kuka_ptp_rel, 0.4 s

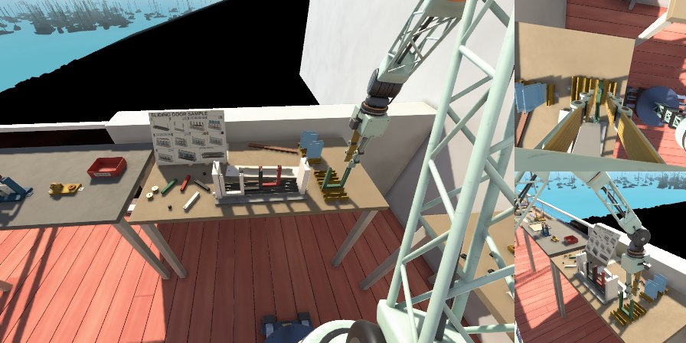R joints 21 35 107 1 38 68, 714 -263 204, 0 1 -100, -100 0 0, 30. Torso joints 149. Base. Camera 62 205 783, 72 -5 -69, -7 -100 0

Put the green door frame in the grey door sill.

PTP_REL {A1 -0.02, A2 0.17, A3 0.08, A4 -0.02, A5 -0.25, A6 0.04}
